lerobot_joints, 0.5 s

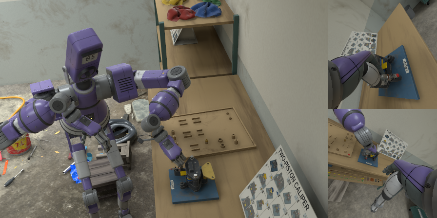R joints 130 42 -65 111 -88 81 -156, 482 -55 1089, 0 1 -100, 67 74 1, 96, tips 15 -12 123, 21 106 124, 4 106 125, -13 107 122. L joints -39 131 64 111 51 -79 66, 575 264 916, 0 41 -91, -100 -7 -4, 5, tips 16 -32 124, 16 -59 125, 6 -44 73, -10 -40 65. Torso joints 343. Base. Camera 1690 -211 2014, -78 30 -55, 40 91 -7
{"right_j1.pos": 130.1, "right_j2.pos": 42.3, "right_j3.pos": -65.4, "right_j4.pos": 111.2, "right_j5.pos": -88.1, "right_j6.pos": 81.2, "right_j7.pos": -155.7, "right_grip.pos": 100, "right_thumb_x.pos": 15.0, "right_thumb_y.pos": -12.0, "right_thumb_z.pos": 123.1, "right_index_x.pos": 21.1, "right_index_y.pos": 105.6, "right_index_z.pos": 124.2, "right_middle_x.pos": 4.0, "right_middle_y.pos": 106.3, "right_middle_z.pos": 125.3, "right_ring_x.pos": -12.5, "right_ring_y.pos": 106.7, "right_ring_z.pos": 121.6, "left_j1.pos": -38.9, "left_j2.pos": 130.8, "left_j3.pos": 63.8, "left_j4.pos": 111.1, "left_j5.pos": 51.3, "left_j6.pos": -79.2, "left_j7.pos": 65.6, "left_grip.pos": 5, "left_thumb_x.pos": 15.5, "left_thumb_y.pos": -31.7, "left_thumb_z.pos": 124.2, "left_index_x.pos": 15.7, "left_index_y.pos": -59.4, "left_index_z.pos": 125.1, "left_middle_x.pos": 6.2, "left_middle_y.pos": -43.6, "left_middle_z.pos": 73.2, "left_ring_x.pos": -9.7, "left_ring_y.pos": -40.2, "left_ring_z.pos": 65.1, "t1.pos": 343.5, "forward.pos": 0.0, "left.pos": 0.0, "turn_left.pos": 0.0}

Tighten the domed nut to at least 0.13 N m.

{"right_j1.pos": 130.0, "right_j2.pos": 42.3, "right_j3.pos": -65.4, "right_j4.pos": 111.3, "right_j5.pos": -88.2, "right_j6.pos": 81.1, "right_j7.pos": -155.7, "right_grip.pos": 100, "right_thumb_x.pos": 14.9, "right_thumb_y.pos": -12.0, "right_thumb_z.pos": 123.1, "right_index_x.pos": 21.1, "right_index_y.pos": 105.6, "right_index_z.pos": 124.2, "right_middle_x.pos": 3.9, "right_middle_y.pos": 106.3, "right_middle_z.pos": 125.3, "right_ring_x.pos": -12.6, "right_ring_y.pos": 106.7, "right_ring_z.pos": 121.6, "left_j1.pos": -32.7, "left_j2.pos": 113.4, "left_j3.pos": 57.2, "left_j4.pos": 111.6, "left_j5.pos": 71.1, "left_j6.pos": -37.2, "left_j7.pos": 0.4, "left_grip.pos": 0, "left_thumb_x.pos": 17.1, "left_thumb_y.pos": -49.1, "left_thumb_z.pos": 118.5, "left_index_x.pos": 18.5, "left_index_y.pos": -44.1, "left_index_z.pos": 119.4, "left_middle_x.pos": 6.2, "left_middle_y.pos": -43.7, "left_middle_z.pos": 67.4, "left_ring_x.pos": -9.7, "left_ring_y.pos": -40.2, "left_ring_z.pos": 59.3, "t1.pos": 344.1, "forward.pos": 0.0, "left.pos": 0.0, "turn_left.pos": 0.0}
